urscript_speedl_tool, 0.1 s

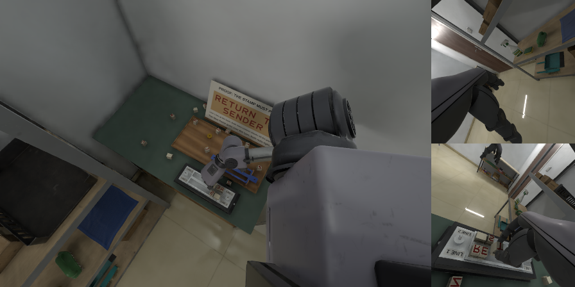R -10 860 193, -2 100 -4, -73 -4 -68, 5, tips 15 33 125, 22 61 125, 5 45 63, -12 43 56, -28 40 51. L -149 819 -324, -3 94 -34, 96 12 26, 96, tips 15 12 123, 26 -105 124, 5 -106 125, -16 -106 122, -40 -102 103. Base. Head -83 66. Camera 1751, 0 91 41, 100 0 0

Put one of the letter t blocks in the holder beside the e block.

speedl(in_tool([-0.012, -0.009, 0.020, 0.17, -0.08, -0.01]), a=5) # right
rq_move(255) # right
set_thumb([0.000, 0.000, 0.000]) # right
set_index([0.000, 0.000, 0.000]) # right
set_middle([0.000, 0.000, 0.000]) # right
set_ring([0.000, 0.000, 0.000]) # right
set_little([0.000, 0.000, 0.000]) # right
speedl(in_tool([0.000, 0.000, 0.000, 0.00, 0.00, 0.00]), a=5) # left
rq_move(0) # left
set_thumb([0.000, 0.000, 0.000]) # left
set_index([0.000, 0.000, 0.000]) # left
set_middle([0.000, 0.000, 0.000]) # left
set_ring([0.000, 0.000, 0.000]) # left
set_little([0.000, 0.000, 0.000]) # left
set_base([0.000, 0.000, 0.00])
set_head([0.00, 0.00])
